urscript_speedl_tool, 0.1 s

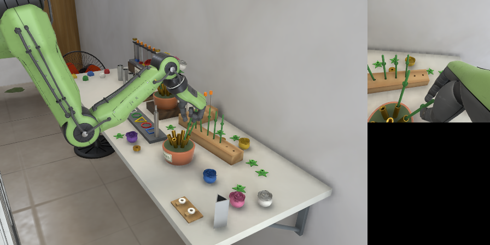R 29 463 954, -14 96 25, 99 13 3, 4, tips 15 33 124, 16 61 126, 7 44 71, -10 41 64. Base. Camera 1492, 1 45 89, 100 -2 0

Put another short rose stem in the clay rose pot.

speedl(in_tool([0.001, 0.005, -0.030, 0.00, 0.00, 0.00]), a=5)
rq_move(242)
set_thumb([0.000, 0.000, 0.000])
set_index([0.000, 0.000, 0.000])
set_middle([0.000, 0.003, 0.009])
set_ring([0.000, 0.000, 0.000])
set_base([0.000, 0.000, 0.00])
